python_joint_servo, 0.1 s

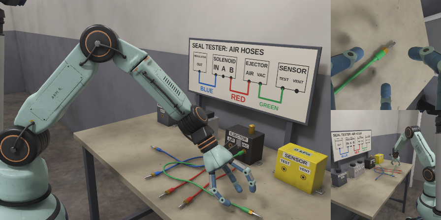R joints 35 27 102 114 -24 -19, 420 -450 907, 15 -65 -74, -75 -56 34, 75, tips 0 -45 147, 39 23 146, -39 23 146. Torso joints 196. Base. Camera -160 -843 1388, 59 75 -32, 79 -62 0
arm.servo_j([0.618, 0.466, 1.785, 1.992, -0.412, -0.335])
arm.gripper.move(0.075)
arm.move_thumb(0.000, -0.045, 0.147)
arm.move_index(0.039, 0.023, 0.146)
arm.move_middle(-0.039, 0.023, 0.146)
torso.move(0.196)
base.move(0.000, 0.000, 0.000)

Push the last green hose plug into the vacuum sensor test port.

arm.servo_j([0.635, 0.497, 1.738, 2.110, -0.411, -0.449])
arm.gripper.move(0.053)
arm.move_thumb(0.000, -0.034, 0.136)
arm.move_index(0.028, 0.016, 0.134)
arm.move_middle(-0.028, 0.016, 0.134)
